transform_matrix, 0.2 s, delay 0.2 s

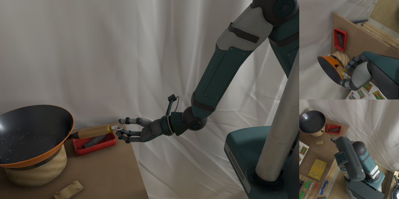R 168 541 1003, 7 97 23, 18 22 -96, 33, tips 15 23 124, 23 71 125, 6 71 125. Base. Camera -425 505 1468, 85 -8 -52, -9 -100 1
matrix: 0.982 0.176 0.074 0.168 -0.112 0.217 0.970 0.541 0.154 -0.960 0.233 1.003; gripper: 0.033; thumb: 0.015 0.023 0.124; index: 0.023 0.071 0.125; middle: 0.006 0.071 0.125
base: 0.000 0.000 0.000

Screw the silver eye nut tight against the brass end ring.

matrix: 0.912 0.404 -0.075 0.168 -0.008 0.198 0.980 0.540 0.411 -0.893 0.183 1.003; gripper: 0.034; thumb: 0.015 0.022 0.124; index: 0.023 0.072 0.125; middle: 0.006 0.072 0.125
